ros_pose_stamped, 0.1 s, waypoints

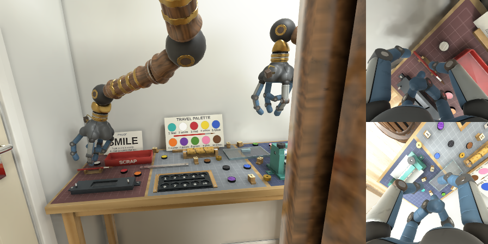R 509 -288 233, 4 3 -100, 98 -19 3, 33, tips 0 -25 179, 50 0 179, 0 28 179, 26 0 114. L 719 427 56, 5 29 -96, 98 -19 0, 20, tips 0 20 179, 67 0 179, 0 -20 179, 26 0 114. Camera -128 247 402, 94 -25 -25, -27 -96 -6
right_pose: {position: {x: 0.5090, y: -0.2882, z: 0.2334}, orientation: {x: 0.773, y: 0.634, z: 0.022, w: 0.002}}
right_gripper: {position: 0.0328}
right_thumb: {thumb_x: 0.0000, thumb_y: -0.0246, thumb_z: 0.1786}
right_index: {index_x: 0.0499, index_y: 0.0000, index_z: 0.1790}
right_middle: {middle_x: 0.0000, middle_y: 0.0277, middle_z: 0.1792}
right_ring: {ring_x: 0.0259, ring_y: 0.0000, ring_z: 0.1135}
left_pose: {position: {x: 0.7186, y: 0.4275, z: 0.0560}, orientation: {x: -0.765, y: -0.627, z: -0.113, w: 0.095}}
left_gripper: {position: 0.0202}
left_thumb: {thumb_x: 0.0000, thumb_y: 0.0200, thumb_z: 0.1791}
left_index: {index_x: 0.0675, index_y: 0.0000, index_z: 0.1793}
left_middle: {middle_x: 0.0000, middle_y: -0.0198, middle_z: 0.1794}
left_ring: {ring_x: 0.0260, ring_y: 0.0000, ring_z: 0.1137}

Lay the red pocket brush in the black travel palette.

right_pose: {position: {x: 0.5090, y: -0.2883, z: 0.2340}, orientation: {x: 0.773, y: 0.634, z: 0.022, w: 0.002}}
right_thumb: {thumb_x: 0.0000, thumb_y: -0.0249, thumb_z: 0.1785}
right_index: {index_x: 0.0495, index_y: 0.0000, index_z: 0.1789}
right_middle: {middle_x: 0.0000, middle_y: 0.0280, middle_z: 0.1789}
right_ring: {ring_x: 0.0259, ring_y: 0.0000, ring_z: 0.1137}
left_pose: {position: {x: 0.7174, y: 0.4224, z: 0.0410}, orientation: {x: -0.764, y: -0.628, z: -0.115, w: 0.093}}
left_gripper: {position: 0.0209}
left_thumb: {thumb_x: 0.0000, thumb_y: 0.0199, thumb_z: 0.1791}
left_index: {index_x: 0.0677, index_y: 0.0000, index_z: 0.1794}
left_middle: {middle_x: 0.0000, middle_y: -0.0204, middle_z: 0.1794}
left_ring: {ring_x: 0.0258, ring_y: 0.0000, ring_z: 0.1138}
